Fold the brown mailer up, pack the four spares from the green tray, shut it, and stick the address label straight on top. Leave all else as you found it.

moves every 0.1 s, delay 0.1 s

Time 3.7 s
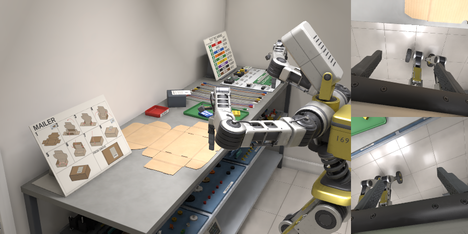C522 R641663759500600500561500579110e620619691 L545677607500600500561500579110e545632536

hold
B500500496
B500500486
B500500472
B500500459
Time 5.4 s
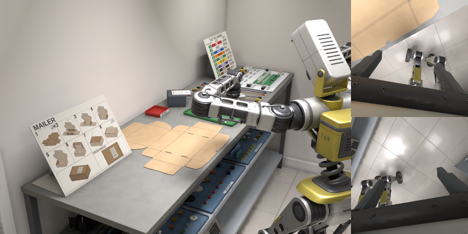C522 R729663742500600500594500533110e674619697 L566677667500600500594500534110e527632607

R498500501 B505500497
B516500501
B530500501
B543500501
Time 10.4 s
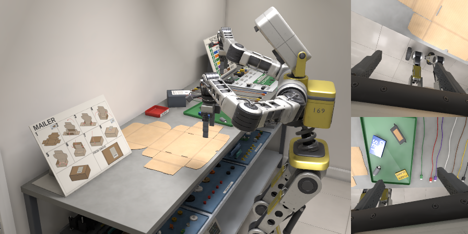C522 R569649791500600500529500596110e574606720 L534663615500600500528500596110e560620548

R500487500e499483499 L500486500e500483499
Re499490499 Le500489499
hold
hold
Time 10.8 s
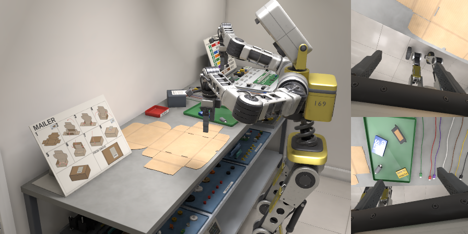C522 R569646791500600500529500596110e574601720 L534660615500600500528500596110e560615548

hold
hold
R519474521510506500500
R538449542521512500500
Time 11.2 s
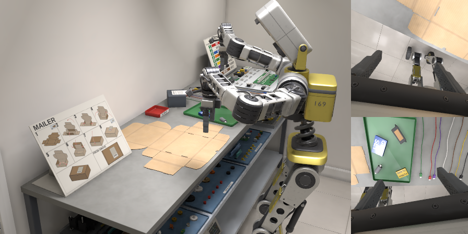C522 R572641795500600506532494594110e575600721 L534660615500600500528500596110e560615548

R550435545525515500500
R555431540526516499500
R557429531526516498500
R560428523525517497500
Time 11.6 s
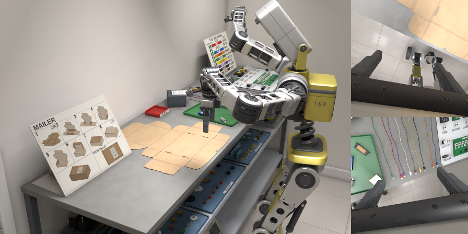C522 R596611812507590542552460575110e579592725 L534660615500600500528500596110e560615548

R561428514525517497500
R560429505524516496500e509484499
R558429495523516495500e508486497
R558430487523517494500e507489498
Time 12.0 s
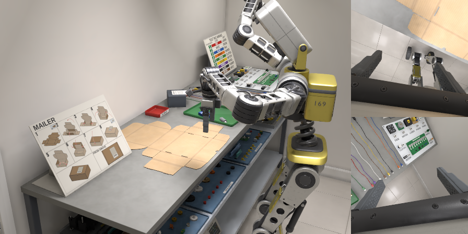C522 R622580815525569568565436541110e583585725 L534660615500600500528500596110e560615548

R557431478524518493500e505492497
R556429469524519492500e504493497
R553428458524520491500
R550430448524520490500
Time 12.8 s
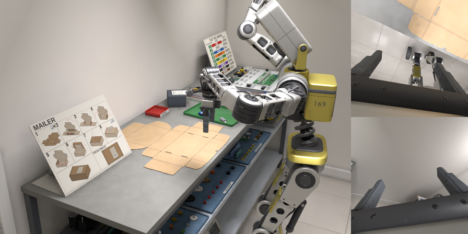C522 R663521773578502563541422452110e585581723 L534660615500600500528500596110e560615548

R505452418521522486500
R495456412521524485500
R483462412520524483500
R472469414520524482500e494514511
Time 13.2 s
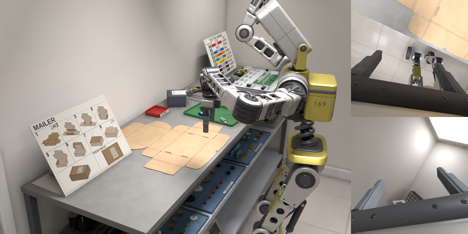C522 R662502735590468528502437422110e583585726 L535660615500600500528500596110e560615548

R459476417519525482500
R448483420518525481500
R438491428517525481500
R431498436516525481500
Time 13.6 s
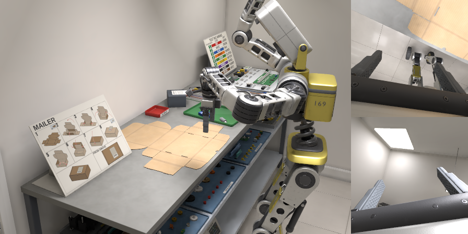C522 R641494699580442483458466416110e582592734 L534660615500600500528500596110e560615548

R423506446515525480500
R416513454514525479500
R409521465513525478500
R406528475513525478500
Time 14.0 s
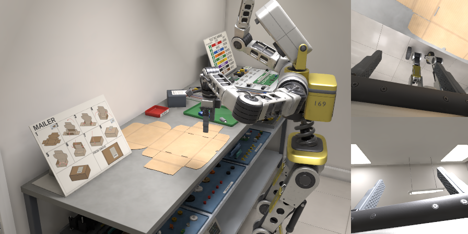C522 R605499678545430445424502435110e585599746 L534660615500600500528500596110e560615548

R406534487512524478500
R409539497511524478500
R413544507510524479500
R417547516509523479500
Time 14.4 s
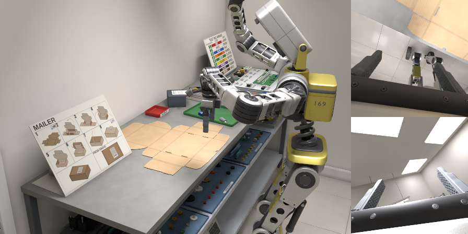C522 R565516675499434425413537469110e594604759 L534660615500600500528500596110e560615548

R422552524508522479500
R427556530507521479500
R433559536507521479500
R440560540507521479500
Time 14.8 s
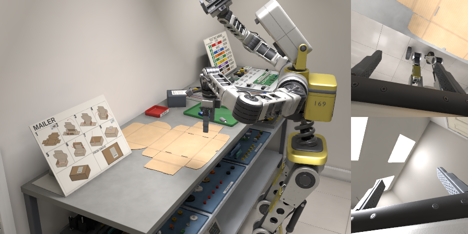C522 R533541688455450426424565502110e605605768 L534660615500600500528500596110e560615548

R449559542506520480500
R457558542506519482500
R465557543506517482500
R471556543505517482500
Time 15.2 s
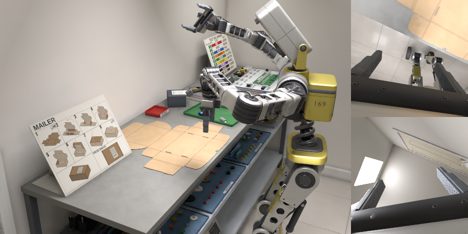C522 R513567707424474440450582527110e616602772 L534660615500600500528500596110e560615548

R477552541504516484500
R481549539504515485500
R485547537505514484500
R490544536505514485500
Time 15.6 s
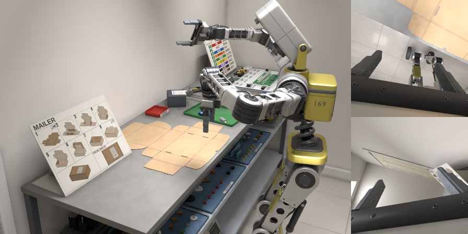C522 R505586723410494457475588539110e621597772 L534660615500600500528500596110e560615548

R493540534505513486500
R495537531504512487500
R498530527504512488500
R500526524505512488500e501477485
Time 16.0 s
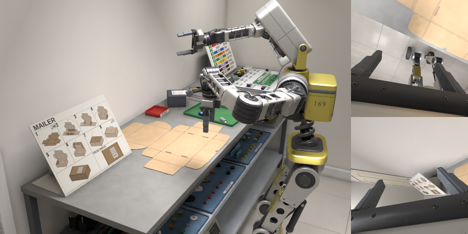C522 R502603737404515475502588547110e624588768 L534660615500600500528500596110e560615548

R501519521504511490500e500488491
R502517518504509491500e500496496
R503516516504508491500e499497497
R504516517504508491500e499497498
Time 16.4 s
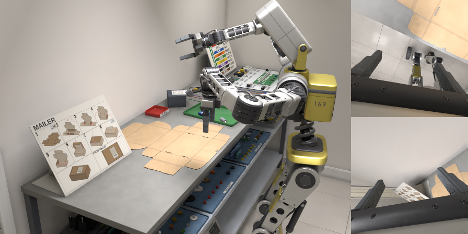C522 R503612747406532493524582552110e624581764 L534660615500600500528500596110e560615548

R506517519503509491500e500498499
R508517520504510491500e500501501
R509516520504510490500e500504503
R509515519504510490500e499505503
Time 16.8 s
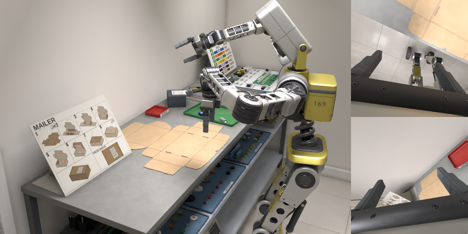C522 R506620756411545508543574551110e625582765 L534660615500600500528500596110e560615548

R509513517503509492500e499505503
R506507510502505496500e500503502
Re500501501
hold
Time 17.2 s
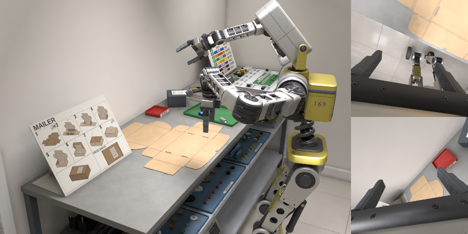C522 R509623760416551517552569550110e625583765 L534660615500600500528500596110e560615548

hold
R503517494516492488500e491507502 L494503511503503500500
R506533485531484477500e481515503 L488506523505505499500
R505543468533477474500e472519501 L483510529504505498500
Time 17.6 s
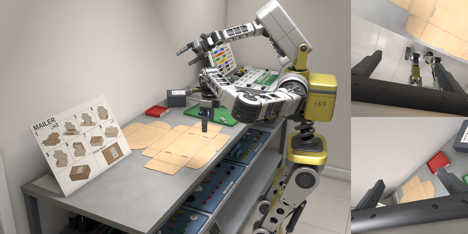C522 R510628758421558520555553565110e623584766 L533661618500600503531497595110e559615549

R504548452529473474500e465518495 L482514530503505498500
R506550441525470475500e462510486 L482517529501504498500
R509550435521468476500e461502476 L481518528500503498500
R514549433517468477500e462500472 L482518528499503499500
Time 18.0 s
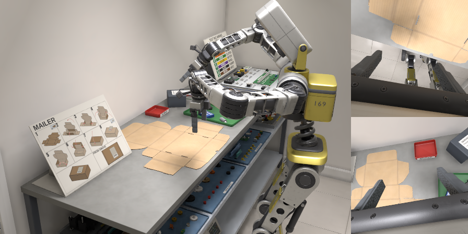C522 R513652733441579518523495597110e604591760 L524668633505600506538493592110e548616563

R520548433515468478500e464502471 L484519527498503500500
R526545434512466479500e467505470 L484519526
R531542435510465480500e470508470 L484520526498502501500
R537538435509463481500e472510469 L485520526498503502500
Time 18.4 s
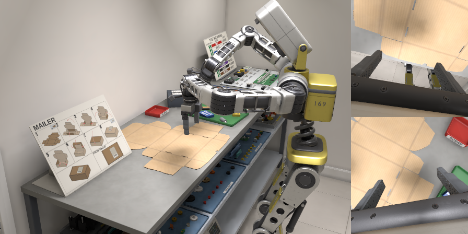C522 R524672703462592510468476592110e589593747 L516677645505600502541496591110e541619577

R543535438509462480500e473513468 L485519527498504503500
R547529444508460480500e477514470 L485518526499504503500
R545523453506461482500e482512474 L486516524500504504500
R529512472503476489500 L492510515
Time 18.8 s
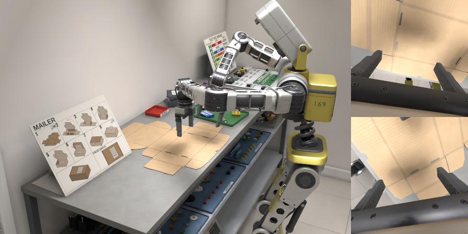C522 R544686679485599507417484553110e579598733 L510685656501600500547500588110e538622590

R510504491501492496500
hold
hold
hold
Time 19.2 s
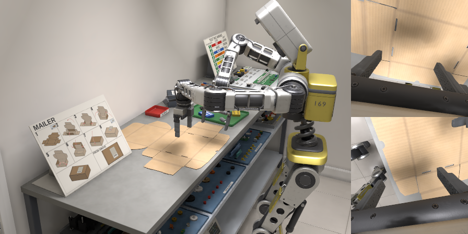C522 R547687676488599507413487547110e578599732 L509686657500600500547500588110e537622591

hold
R502509499499500500493 L496520505
R504519498499500499485 L493541509
R505524497499500498500 L495551508
R505523497499500498492 L497548505
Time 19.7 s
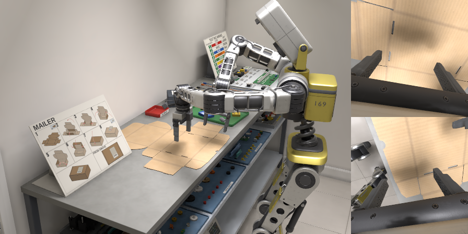C522 R548692676490599506412488547095e576604731 L507697660500600500547500588110e537630596

R506522497499500498500 L499541502501500500500e502519507
R506522497499500498493 L499532501502500499500
R505523497499500498500 L500518500
R503522497499500498500e496512495 L500518500
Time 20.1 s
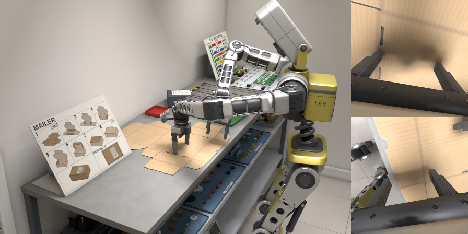C522 R551702674492600504412491547080e574610729 L507710661500600500547500588110e538635599

R500514499e498505497
hold
hold
R498501500
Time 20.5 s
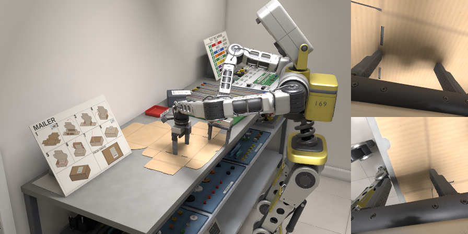C522 R552707674493600504412492547080e573612728 L507710661500600500547500588110e538635599

hold
hold
R497501501
R496501501
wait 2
R496509501
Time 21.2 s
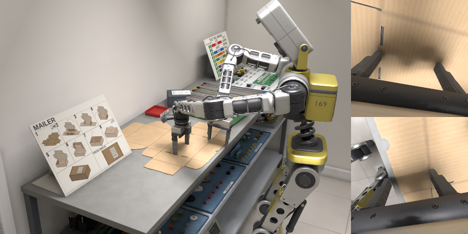C522 R551707674494600504412492547080e573612729 L507710661500600500547500588110e538635599

R494515502
R494513502
R495507502
R490507505500501500500
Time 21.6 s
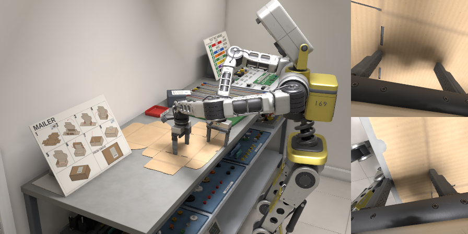C522 R550710674494600503412493547080e573615729 L507710661500600500547500588110e538635599

R486507507
R486506508
R487505507
R489501506
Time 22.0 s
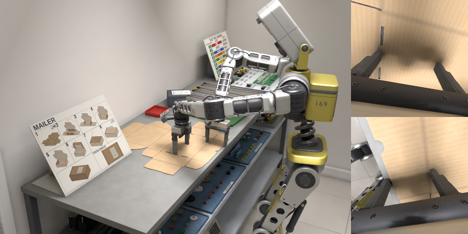C522 R549710674497600502412496547082e573616730 L507710661499600500547500588110e538635599

R490497505
R490492504
R491487503
R489483504
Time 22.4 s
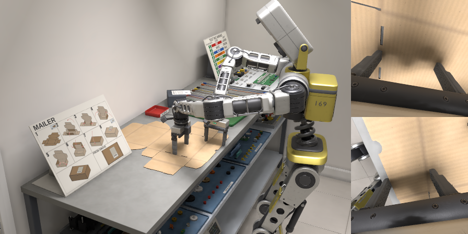C522 R548709676496600503412495547082e573615730 L506710661499600500546500589110e538635599

R486481505e504486504
R482479507e504486503
R483480507e504489504
R481483510
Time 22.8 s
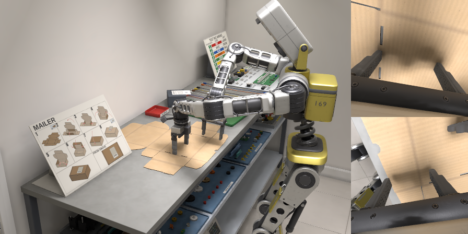C522 R544700678494600503412493547080e575610732 L506710661499600500546500589110e538635599

R479486511
R477491512
R475497513
R476507513499500499500
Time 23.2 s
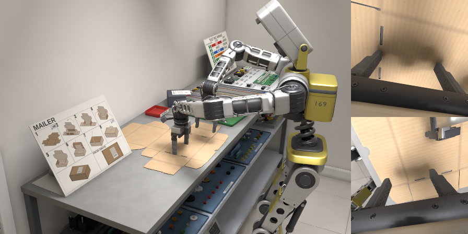C522 R535694682494600503412493547080e576609734 L506710661499600500546500589110e538635599

R476516512499500498500
R477522511e494516492
R480523510e495516493
R487515506
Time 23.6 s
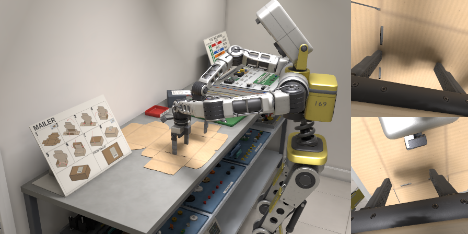C522 R525699688496600502412495548080e574615732 L506710661499600500546500589110e538635599

R498505502
R520494499
R542488499
R551492504e516475525
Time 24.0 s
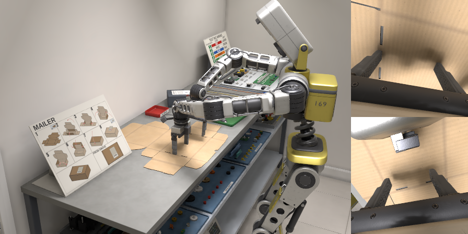C522 R529700689495600503412495547080e576613737 L506710661499600500546500589110e538635599

R551499512e518480526
R546506525e521488530
R534511534e523495533
R505508532e515500521
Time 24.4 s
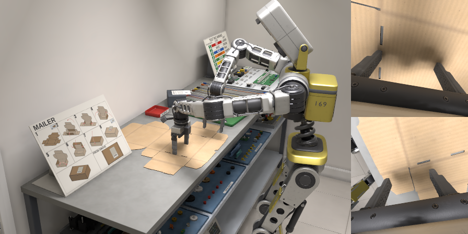C522 R549700694495600503412494547080e583607746 L506710661499600500546500589110e538635599

R477504524
R462501514
R459501506
R462501496
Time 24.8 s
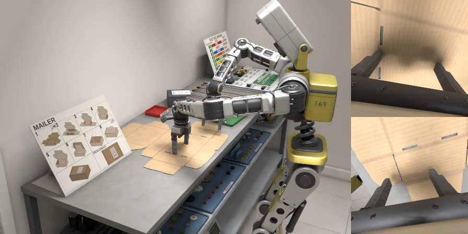C522 R541701705495600502412495548080e584611750 L506710661499600500546500589110e538635599

R468502487
R475504479
R482506475e485506475
R490509473e487503475
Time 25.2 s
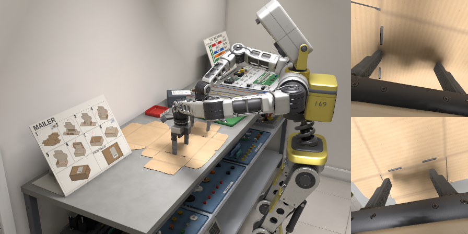C522 R529702699496600503412495547080e577615740 L506710661499600500546500589110e538635599

R496510474e490506480
R503509478e494504487
R507507483
R504504491
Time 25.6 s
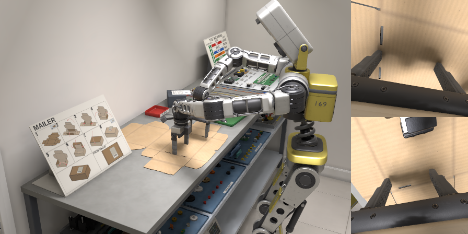C522 R529705688496600503412495548080e574616733 L506710661499600500546500589110e538635599

R498500500500501500500
R483486516499506499500
R469473530499512499500
R469474534498521499500
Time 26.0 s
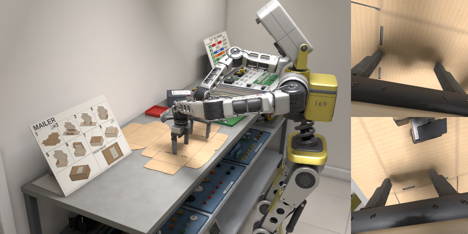C522 R526701691496600502416495553080e575615735 L506710661499600500546500589110e538635599

R477483531498529498500
R484491526498533498500e502497503
R488496522498533500500e503497505
R491499521498533502500e503498508
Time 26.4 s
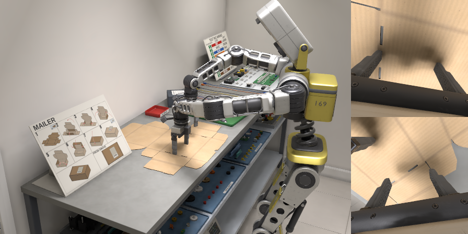C522 R517694704498600500447499584080e576614738 L506710661499600500546500589110e538635599

R492503520497533502500e506498510
R494505518497532503500e505498510
R495507517498532504500e506497510
R495510518498532505500e506500511
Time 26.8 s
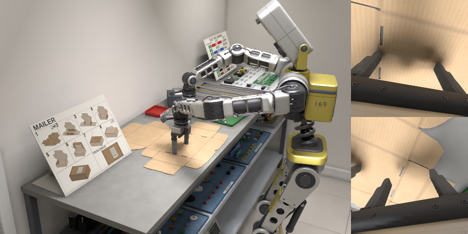C522 R515694712493600498494502600080e579613742 L506710661499600500546500589110e538635599

R495515517498532505500e506509513
R494526516498530504500e502516508
R494535513498526503500e500520503
R496525507499515502500e499515501
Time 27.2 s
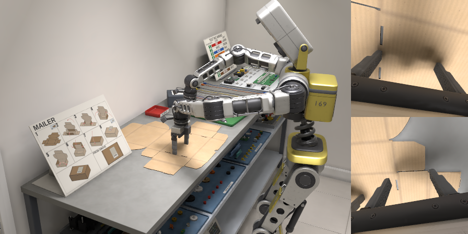C522 R513701719487599500535505593080e580617745 L506710661499600500546500589110e538635599

R498510502
hold
R498501500500500500500
hold
R499498499500499499500
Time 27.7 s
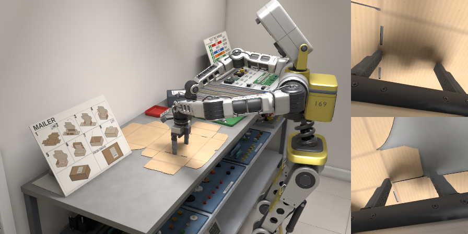C522 R512707721484599501548507588080e580621746 L506710661499600500546500589110e538635599

R505478493500492498500 L504518498
R512460486501483497500
R519466479502475495500 L505518497
R525484473502470494500e502485499 L506518497
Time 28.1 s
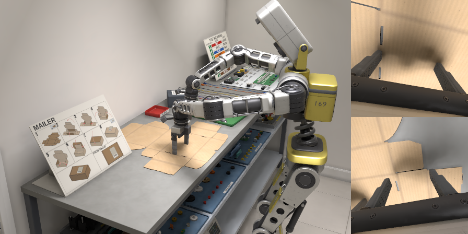C522 R517695716487599499531505595080e582613748 L506710661499600500546500589110e538635599

R526497471502468494500
R527502470503467494500 L507519497
R526503469503467495500 L508519496
R525503467503467497500e494496489
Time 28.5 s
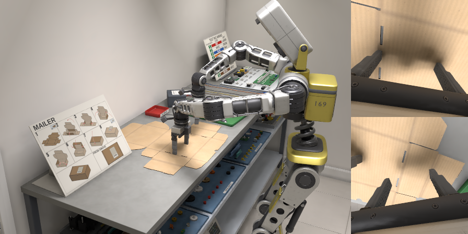C522 R529693704496600500482500598080e582611746 L506710661498600501546500589110e538635598

R525504466503467498500e493496487
R525504465502467499500e493496486
R524506464502467500500
R523511464502468501500
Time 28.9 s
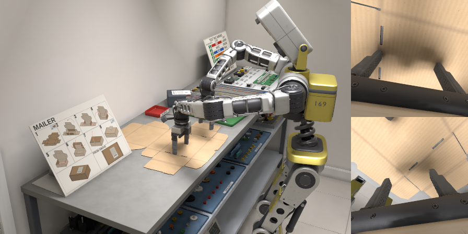C522 R541694688497600502436497577080e578609740 L506710661498600501546500589110e538635598

R520526467502472501500
R516538473501477501500
R509527485500487500500
R502509495500496500500
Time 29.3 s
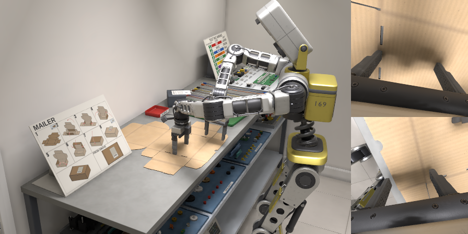C522 R550706675494600503411494546080e574616732 L506710661498600501546500589110e538635598

Re499497496
R499501500
hold
hold
